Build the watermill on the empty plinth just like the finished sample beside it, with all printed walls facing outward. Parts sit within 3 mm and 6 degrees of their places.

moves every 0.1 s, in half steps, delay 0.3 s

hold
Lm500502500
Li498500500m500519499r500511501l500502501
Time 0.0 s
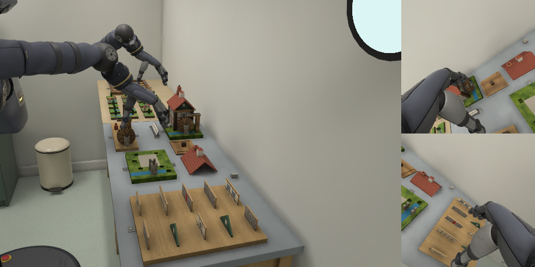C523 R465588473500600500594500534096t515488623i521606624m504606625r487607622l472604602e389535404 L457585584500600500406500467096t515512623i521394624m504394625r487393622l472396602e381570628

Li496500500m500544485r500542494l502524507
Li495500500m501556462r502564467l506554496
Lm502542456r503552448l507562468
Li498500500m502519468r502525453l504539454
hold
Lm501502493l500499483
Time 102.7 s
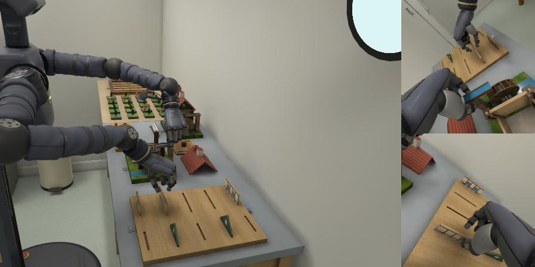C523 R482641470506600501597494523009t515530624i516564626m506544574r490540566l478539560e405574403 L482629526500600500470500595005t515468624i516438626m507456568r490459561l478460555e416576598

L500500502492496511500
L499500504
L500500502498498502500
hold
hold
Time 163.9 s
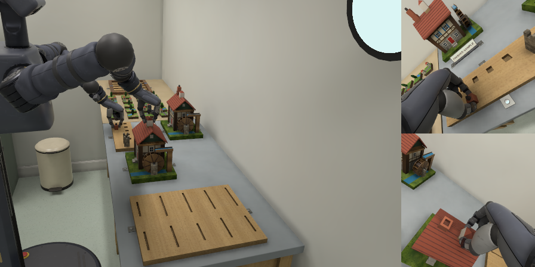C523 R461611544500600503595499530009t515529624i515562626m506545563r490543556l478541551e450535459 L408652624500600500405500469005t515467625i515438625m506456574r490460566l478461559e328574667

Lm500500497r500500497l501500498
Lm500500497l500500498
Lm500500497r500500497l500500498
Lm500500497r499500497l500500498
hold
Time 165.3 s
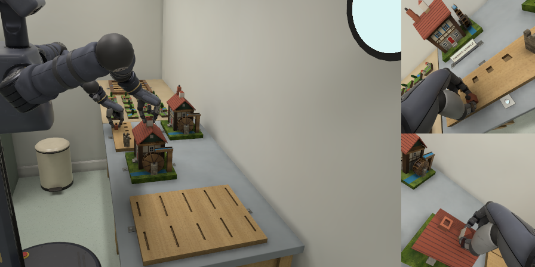C523 R461611544500600503595499530009t515529624i515562626m506545563r490543556l478541551e450535459 L408652624500600500405500469005t515467624i515438625m507455563r490458556l478458551e328574667

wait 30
Rt502509497i501493498
hold
hold
hold
Rt501508498
R500498500t500504499i500497499 L500498500t501493498i501508498r500499500
Rt500499500i500501500 L500492500i501507498m500500501l501501501
R500494500t500498500i500502500 L500482500t501494499r500500501
R500482500t500497500i500503500 L500466500i501506499m500501502r500500502l501501502
R500468500t500496500i500504500 L502450498t501495499m500501502
R498460498t500491500i500511500m500500502r500499502l500499502e493492494 L511436484i501505499m500501502r500500502l500500502e512476500
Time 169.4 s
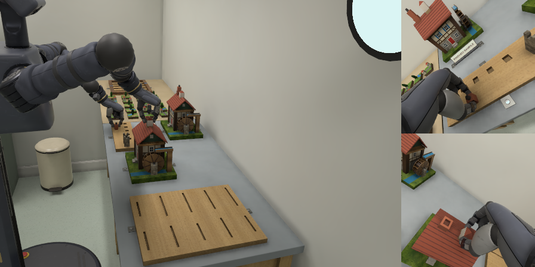C523 R461611544500600503595499530011t515528624i515563626m506545563r490543556l478541551e450535459 L408650624500600500405500469005t515467624i515438625m507455564r490457556l478459551e327573667

R499460494t500483500i500517500m500499507r500498506l500499503e485480485 L525428466m500500502e544470503
R504470478i500516500m500499509r500499505e480484469 L546422444r500501501e584464501
R507480455r500499503l501499505e476500446 L562418427l500501501e618454493
R509490424t500497500m500500505r500500502e470518414 L574414417m500500501r500501501e635442478
R510498400r500500502l501499504e459538392 L579412412e636438462
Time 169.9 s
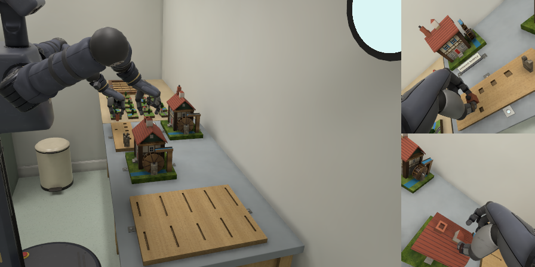C523 R461602542500600503595499530034t515513624i515580626m506544569r490541560l478540554e446531455 L414632617500600500405500469005t516467625i516438626m507456566r490458559l478459554e335567667

R509504384498498500500r500500502e447558377 L580414408e627438448
R508510377m500500501r500500502e436588373 L580420408e617440438
R509516375498500502500r500500502l500500501e424612381 L576428407e604444431
R511520374r500500502 L572436406e593452425
R511522376496500499500 L566450403498500498500e586464417
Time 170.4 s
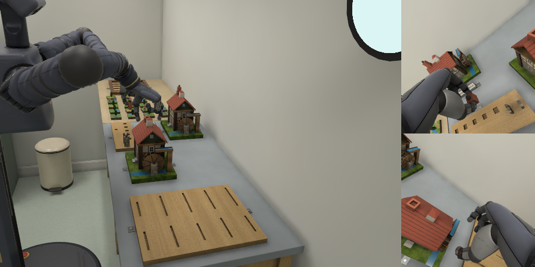C523 R463601515500600503595499531039t515509624i515584626m506544574r490541563l479539559e433545425 L435609593500600500405500469005t516467625i516438626m507456567r490459560l478460554e371550655

R510526378r500499501 L559464400e581478414
R511528386 L548484404e570486414
R508530400 L536502411e559494422
R507530426 L522516433e542504441
R504530450496500499500 L511526455e528508461
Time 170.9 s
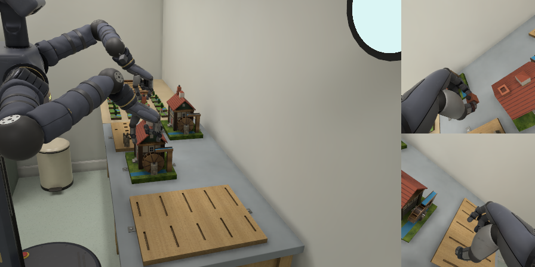C523 R467608481500600501595499531039t515509624i515584626m506544574r490540566l479539559e406579403 L453597566500600500405500469005t516467625i516438626m507456567r490459560l478460554e395541632

R503526476 L504526480e516512483
R501520496 L501520496e507512497
L500512502
R498502502
hold
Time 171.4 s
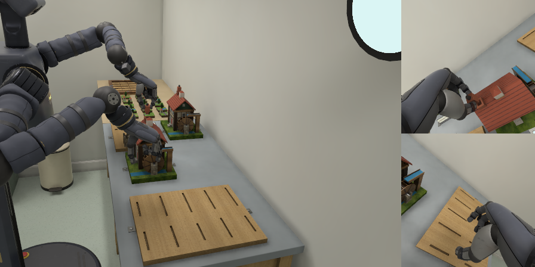C523 R468616468500600500595500531039t515509624i515584626m506544574r490540566l479539559e394590402 L456602555501600500405501469005t516467625i516438626m507456567r490459560l478460554e403543622

hold
L498502502503500495500
L496504501506500491500
L494506499
R500500500 L498508500
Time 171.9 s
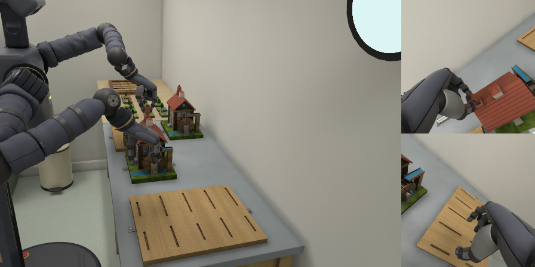C523 R468616468500600500595500531039t515509624i515584626m506544574r490540566l479539559e394590402 L456603555502600501405503469005t516467625i516438626m507456567r490459560l478460554e403543622

L500508500
L500508500
L500510502
L500510502
L500510500
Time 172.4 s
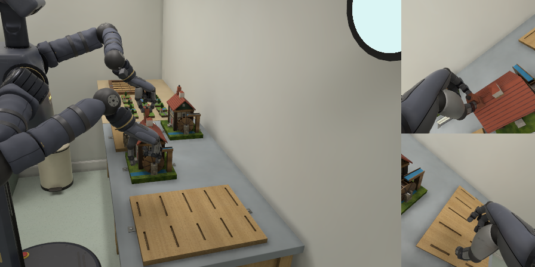C523 R468616468500600500595500531039t515509624i515584626m506544574r490540566l479539559e394590402 L456605555505600502405505469005t516467625i516438626m507456567r490459560l478460554e403544622

L498508500
hold
hold
L500500500
hold
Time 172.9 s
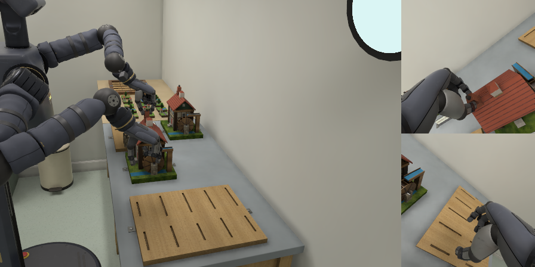C523 R468616468500600500595500531039t515509624i515584626m506544574r490540566l479539559e394590402 L456607555505600502405505469005t516467625i516438626m507456567r490459560l478460554e404545622

hold
Lt500497499i500504499m500500501
L500498500t500499500i500501500m500500501
L500496500t500501500i500499500m500500499
L500494500t500502500i500498500m500500499
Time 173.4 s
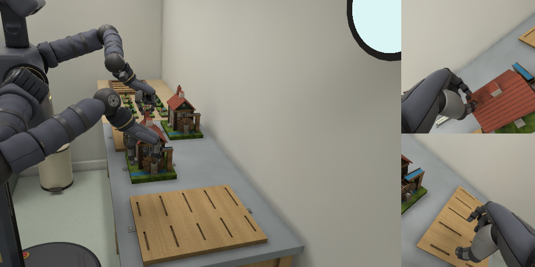C523 R468616468500600500595500531039t515509624i515584626m506544574r490540566l479539559e394590402 L456607555505600502405505469005t516467625i516438626m507456567r490459560l478460554e404545622

L498482500t500503500i500497500
L500468502t500504500i500495500
L500454502t500511500i500489500m500500502r500500502l500500502e490474500
L497442504t500518499i500482499l500500503e485466501
L491438514t500518499i500484499m499500506e479468512
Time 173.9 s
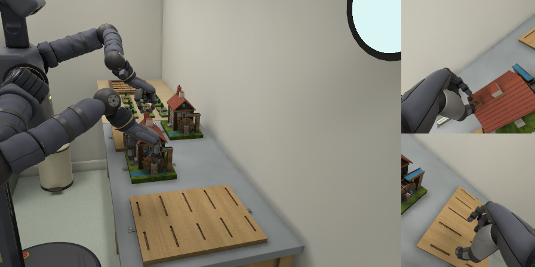C523 R468616468500600500595500531039t515509624i515584626m506544574r490540566l479539559e394590402 L456603555505600502405505469011t515471625i516435626m507456567r490459560l478460554e403543622

L480440529r500500502e470472527
L468450549t500505500m500500504r500500502l500500502e458478545
L456464565m500500502e447486559
L454484568r500500502l501500501
L456504565l501500501
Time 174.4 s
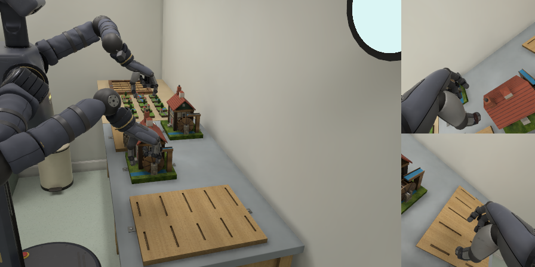C523 R468616468500600500595500531039t515509624i515584626m506544574r490540566l479539559e394590402 L452588561505600502405505469040t515491624i516416625m506456573r490459563l478460558e395535628

L468520549
L479528533r500501501l500501501
L491528516
L497522504
L500512498
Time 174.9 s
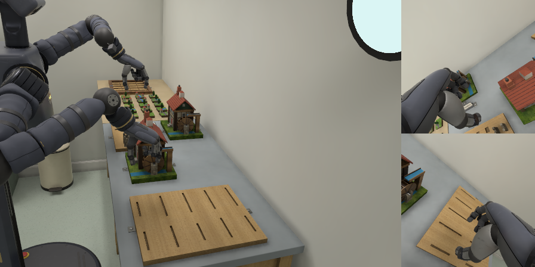C523 R468616469500600500595500531039t515509624i515584626m506544574r490540566l479539559e394590402 L441589576505600502405505469040t515491624i516416625m506456574r490459565l479460559e384538642

hold
hold
hold
hold
hold
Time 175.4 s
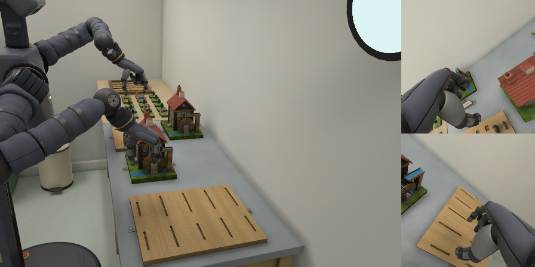C523 R468616468500600500595500531039t515509624i515584626m506544574r490540566l479539559e394590402 L441592576505600502405505469040t515491624i516416625m506456574r490460566l478461560e384540643

hold
hold
hold
hold
hold
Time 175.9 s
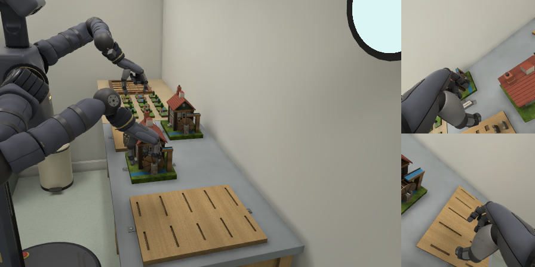C523 R468616468500600500595500531039t515509624i515584626m506544574r490540566l479539559e394590402 L441592576505600502405505469040t515491624i516416625m506456574r490460566l478461560e384540643

hold
hold
hold
hold
hold
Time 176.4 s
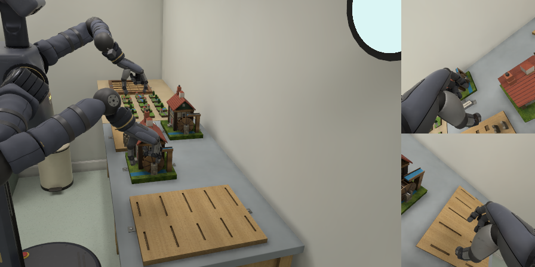C523 R468616468500600500595500531039t515509624i515584626m506544574r490540566l479539559e394590402 L441592576505600502405505469040t515491624i516416625m506456574r490460566l478461560e384540643

done
